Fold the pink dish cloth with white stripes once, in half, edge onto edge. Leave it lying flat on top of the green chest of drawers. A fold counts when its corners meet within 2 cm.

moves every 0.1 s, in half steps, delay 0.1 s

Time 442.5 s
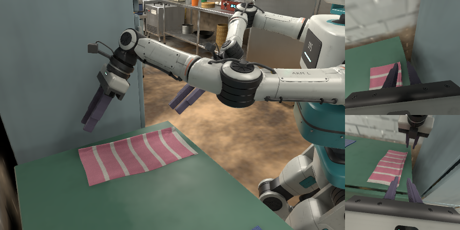C529 R503602441429557458449500586030e574548538 L440601413447582478460499592030e535558384

R527454516 L519448507
R516474510 L511472505
L504492501
hold
hold
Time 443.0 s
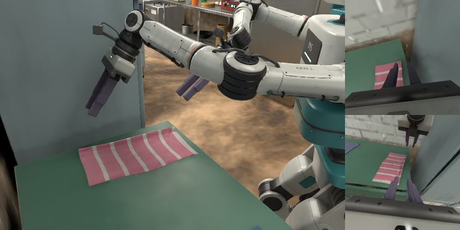C529 R507593444429557459449500586030e578541542 L444592415447582478460500592030e536553383

hold
hold
hold
hold
hold
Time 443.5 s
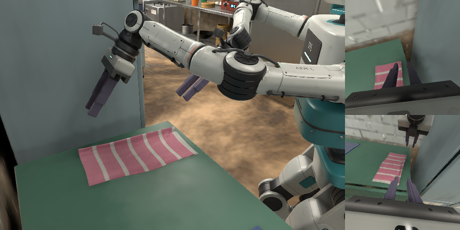C529 R507593444430557458449500586030e578541542 L444592415447582478460500592030e536553383

hold
hold
hold
hold
hold
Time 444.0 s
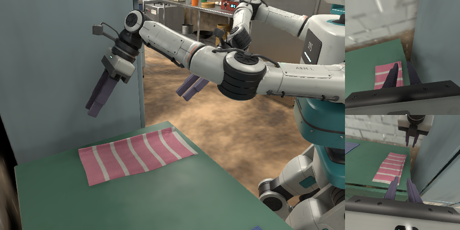C529 R507593444430557458449500586030e578541542 L444592415447582478460500592030e536553383

done
